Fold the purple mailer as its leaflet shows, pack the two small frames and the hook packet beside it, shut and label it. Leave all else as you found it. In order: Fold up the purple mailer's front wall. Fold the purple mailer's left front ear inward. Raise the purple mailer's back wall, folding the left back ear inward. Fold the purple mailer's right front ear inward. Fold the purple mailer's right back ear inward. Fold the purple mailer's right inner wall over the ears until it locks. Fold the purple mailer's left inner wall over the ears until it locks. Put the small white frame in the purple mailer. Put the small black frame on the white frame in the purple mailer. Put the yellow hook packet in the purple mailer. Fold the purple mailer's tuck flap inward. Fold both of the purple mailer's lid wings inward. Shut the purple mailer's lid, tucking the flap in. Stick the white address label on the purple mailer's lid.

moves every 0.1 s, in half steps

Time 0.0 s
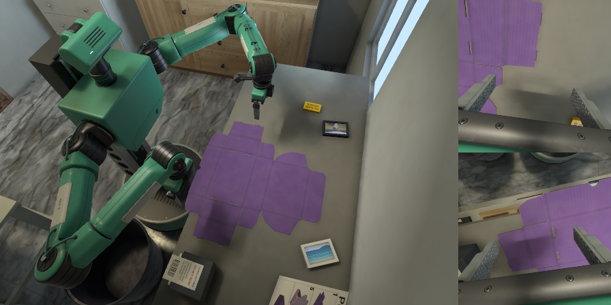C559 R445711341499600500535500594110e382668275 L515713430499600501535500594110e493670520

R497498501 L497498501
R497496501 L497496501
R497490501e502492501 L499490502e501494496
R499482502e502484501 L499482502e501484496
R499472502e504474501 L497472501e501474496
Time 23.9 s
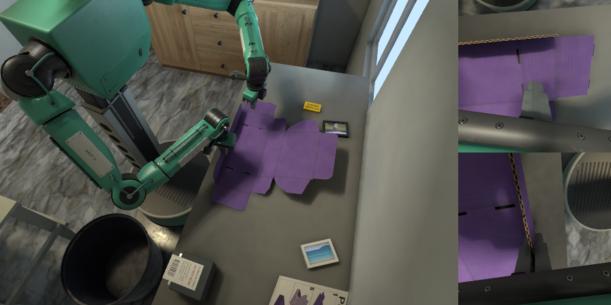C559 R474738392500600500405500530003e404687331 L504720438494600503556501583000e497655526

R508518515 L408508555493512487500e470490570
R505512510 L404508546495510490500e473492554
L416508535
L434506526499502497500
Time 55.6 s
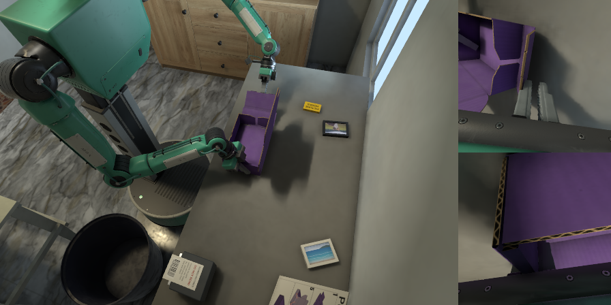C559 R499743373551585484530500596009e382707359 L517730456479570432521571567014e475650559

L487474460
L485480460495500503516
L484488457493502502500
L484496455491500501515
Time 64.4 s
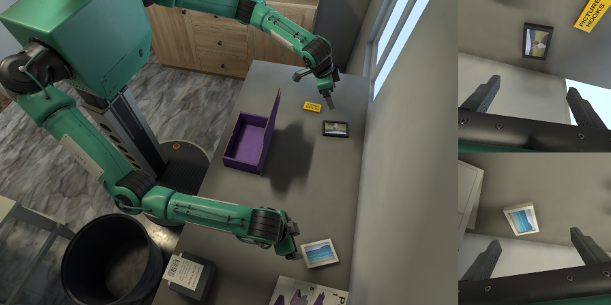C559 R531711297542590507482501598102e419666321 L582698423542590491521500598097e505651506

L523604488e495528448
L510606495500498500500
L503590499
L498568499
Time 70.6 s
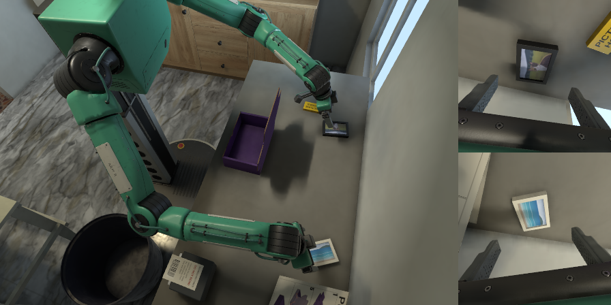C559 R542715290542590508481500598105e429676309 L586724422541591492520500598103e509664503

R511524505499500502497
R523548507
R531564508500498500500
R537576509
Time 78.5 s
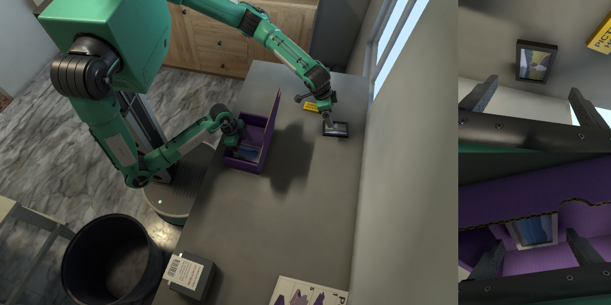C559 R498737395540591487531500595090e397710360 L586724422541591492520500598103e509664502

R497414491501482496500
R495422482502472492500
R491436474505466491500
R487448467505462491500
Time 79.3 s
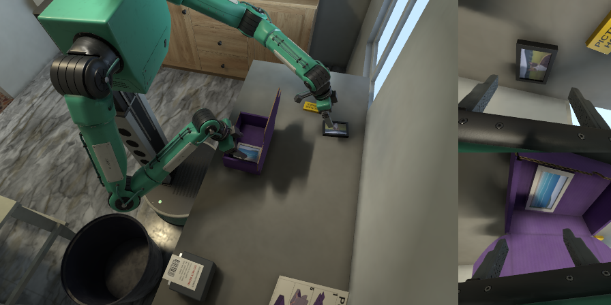C559 R495712384550586511488494599081e393701333 L586724422541591492520500598103e509664503

R480474450505462491495
R480476450505460491500
R477476451503462490496
R477476451503462490500
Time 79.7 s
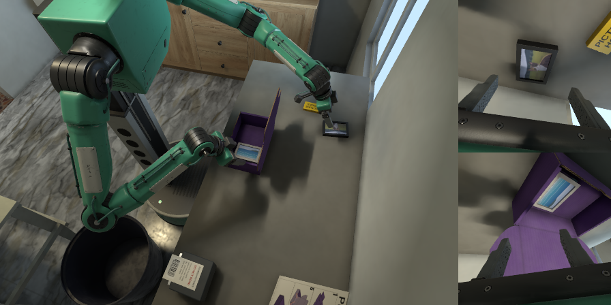C559 R490707372549582530457493590072e384688314 L586724422541591492520500598103e509664503

R477476451505462491495
R478476449505462491500
R480474450505460491496
R484474451503460490500
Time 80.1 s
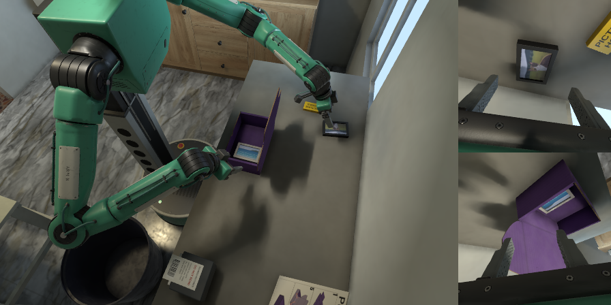C559 R486702361543577546433493574063e377670298 L586724422541591492520500598103e509664502

R488474452503462490495
R501476456505462491500
R516476463505462491496
R536480480505462491500
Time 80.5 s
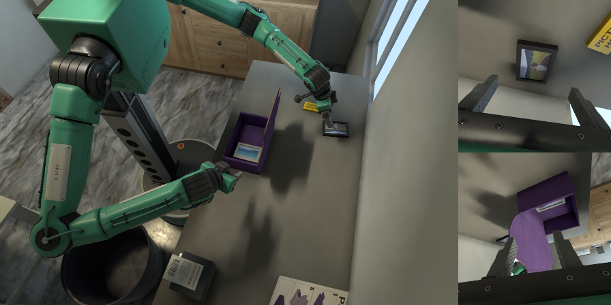C559 R486697351533573560415496552054e379661292 L586724422541591492519500598103e509664503

R550486494505464491497
R563490507502470492500
R567494514502480494500
R552496516501490498500
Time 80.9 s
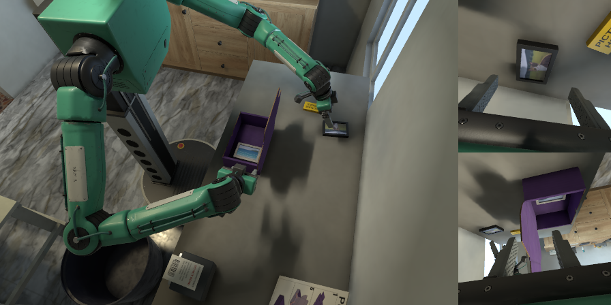C559 R499695350523569568406500533051e395669295 L586724422541591492520500598103e509664503

R530498511
R511498505
R501498503
hold
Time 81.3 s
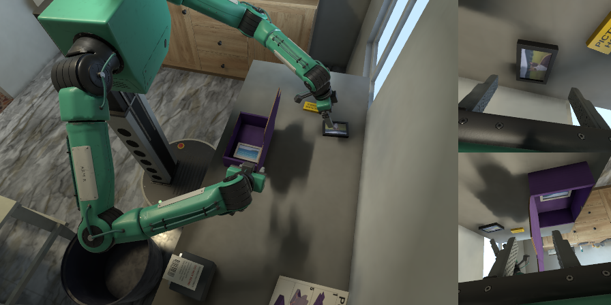C559 R503695352522570568405499532051e400670297 L586724422541591492520500598103e509664503

hold
hold
hold
R499498504
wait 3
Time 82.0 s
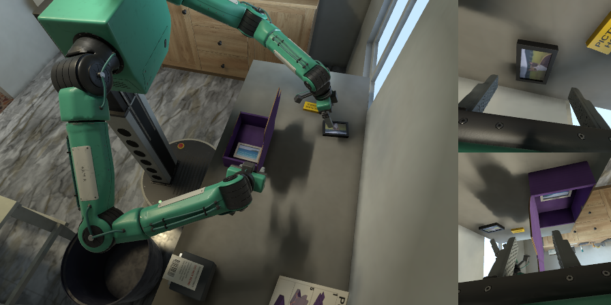C559 R503695352523570568405500532051e400671297 L586724422541591492520500598103e509664503

L499512502
L503528499500498500497
R497498503 L509552499500496500500
L516566496500496500496
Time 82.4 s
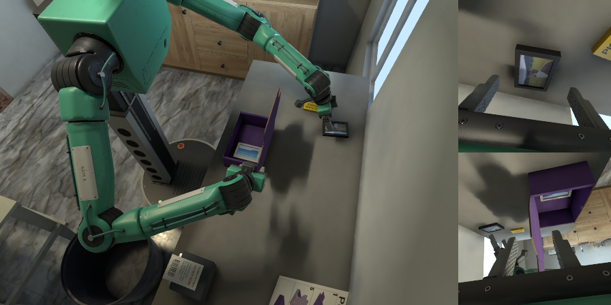C559 R503695352523570568405500532051e400671297 L587732421541591493518500598097e508665499

L520570498
L522558496499498497500
L517542499
L510524501
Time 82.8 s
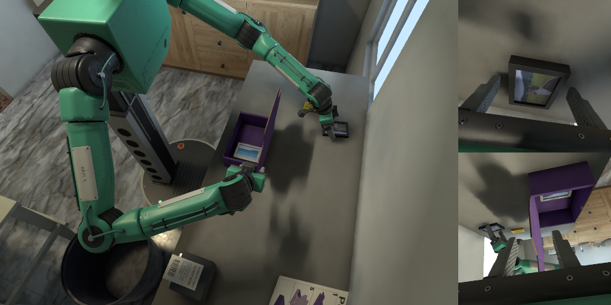C559 R503696352523570568405500532051e400671297 L591743420542591493516500599097e506668490

L503508503500500500500
L499500502
hold
hold
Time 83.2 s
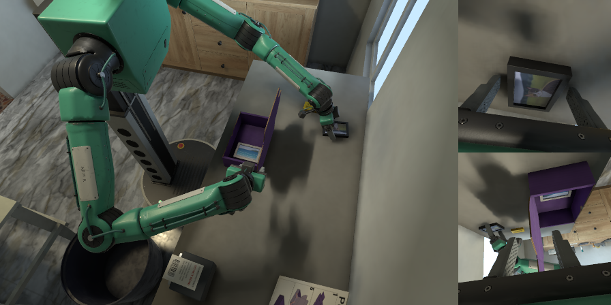C559 R503695352523570568405500532051e400671297 L592744420542591493516500599097e506668488

L497498503500500500494
hold
L499498504500500500494
hold
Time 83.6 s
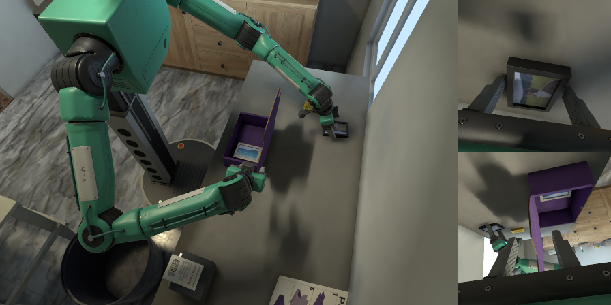C559 R503695352523570568405500532051e400671297 L592745420542591493517500599085e506668488

L497496501500500500494
hold
L497498501498500499494
hold
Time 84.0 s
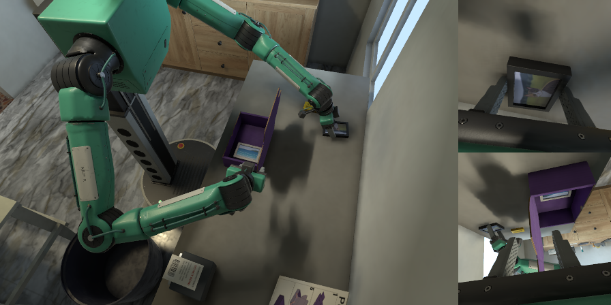C559 R503695352523570568405500532051e400671297 L592744420542591493517500599076e506668488

L499498504500500500494
hold
L497496503
L495482503
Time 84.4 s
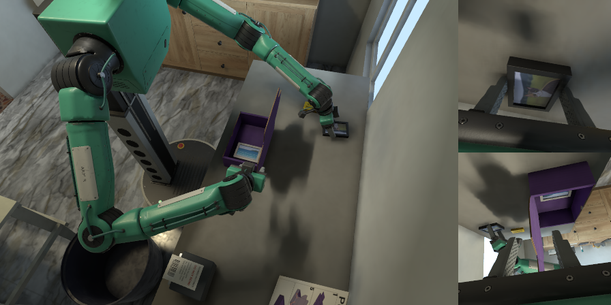C559 R503696352523570568405500532051e400671297 L592744420542591493516500599076e506668488

L493462502
L489432503e515482534
L484408504e518476543
L481392509e519472548
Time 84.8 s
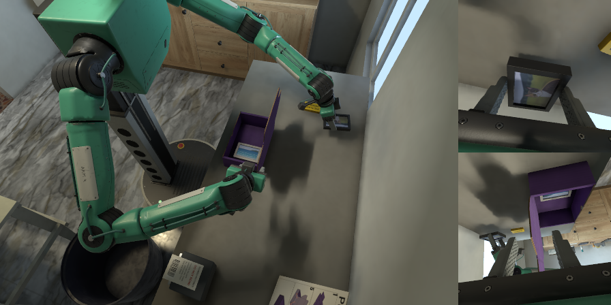C559 R503695352523569568405500532051e400671297 L590729421542591493517500599076e508665496

L475390513500502500500e517472547
L465396525e511476558
L455410538500502500500e506482569
L441436555499504502500
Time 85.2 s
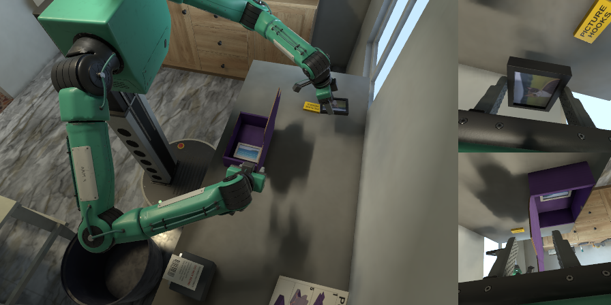C559 R503696352523569568405500532051e400671297 L582709427542590492518500598076e510660509

L431456569
L421478580500502500500
L418490583500502500500
L416498583500504500500e461502599
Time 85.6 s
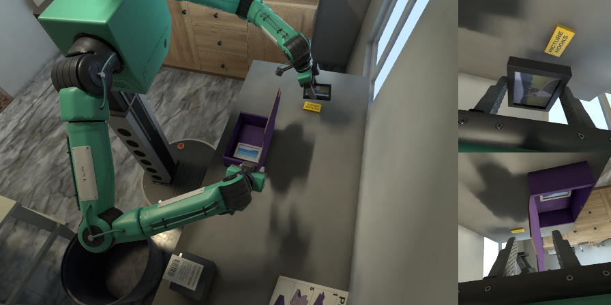C559 R503695352523570568405500532051e400671297 L566705443542590491520500598076e505662530

L414500580e458496596
R499498502 L410502575499504502500
L406502567
L400500559
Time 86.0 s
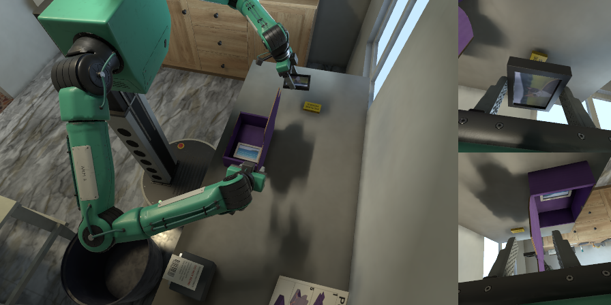C559 R503695352523570568405500532051e401671297 L548705458541590490522501597076e495661549

L395500549502502501500
L389500535502504501500e460492555
L389500522500504500500
L391502502499504502500
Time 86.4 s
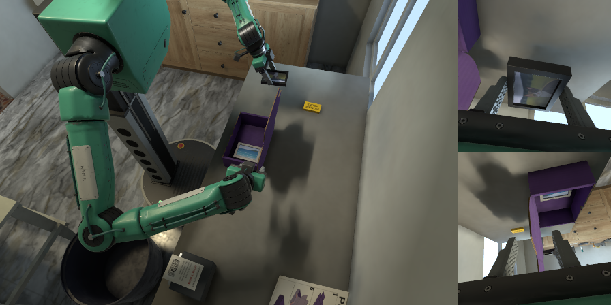C559 R503695352523570568405500532051e401671297 L529705464542590490525500597076e486660561

L396502478
L415500444500502500500
L435500419500504500500e527552420
L451500401e538552397
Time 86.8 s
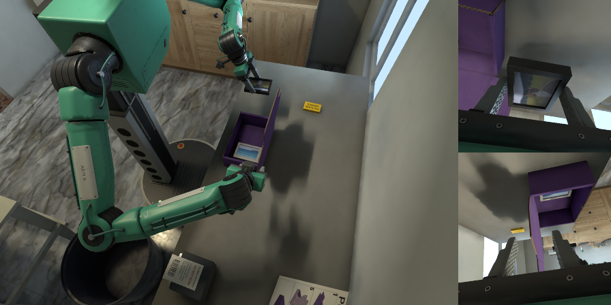C559 R503695352523570568405500532051e401671297 L509705452541591488527500596076e487668553

L464500393500502500500e538548384
L472498389500504500500e533544378
L473498389e527536379
L473498391498504499500e520528381
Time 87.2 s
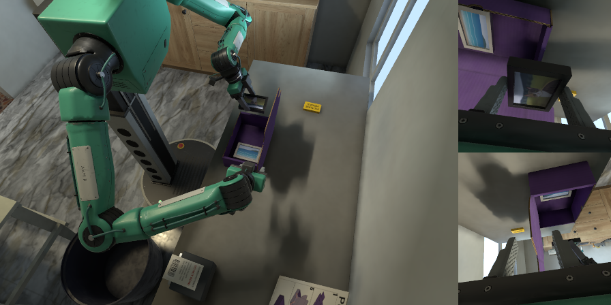C559 R503696352523570568405500532051e401671297 L504705431540591488529500596076e494677528

L475498392e514522381
L475500390500504500500e507518381
L474506394e501512387
L476520401498502499500e492510403
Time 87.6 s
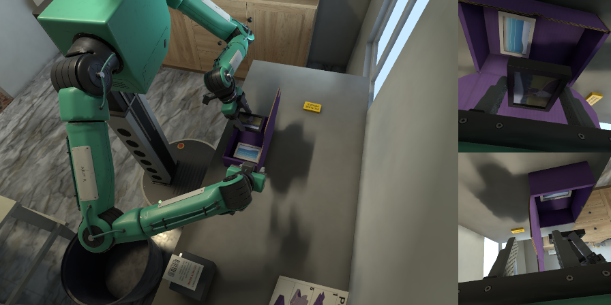C559 R503695352523570568405500532051e401671297 L498706405540591488531499595076e495681503

L480538414e486514422
L485554441e482516450
L490560465
L494548486
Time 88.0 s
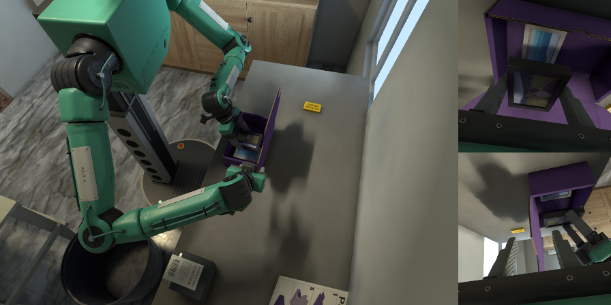C559 R503695352523570568405500532051e401671297 L495718393540591487531500595076e492684491

L498528499
L499510504
hold
hold
hold
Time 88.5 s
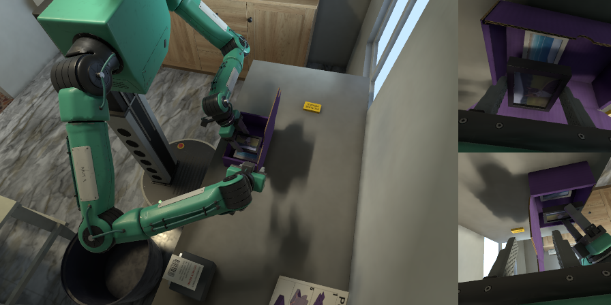C559 R503695352523570568405500532051e401671297 L495720393540591487531500595076e490686491

hold
hold
L501498504
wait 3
L503512503
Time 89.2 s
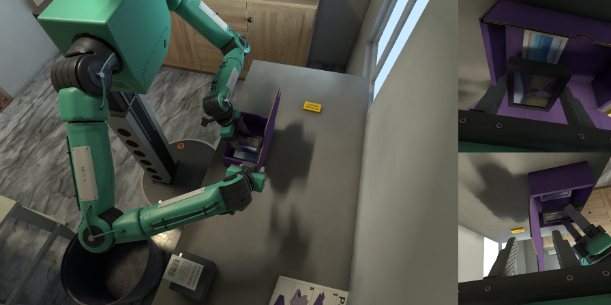C559 R503695352523570568405500532051e401671297 L496720393540591487531500595076e490686491

L507528504
L510550503
L511564499e490508505
L506566500e491508503
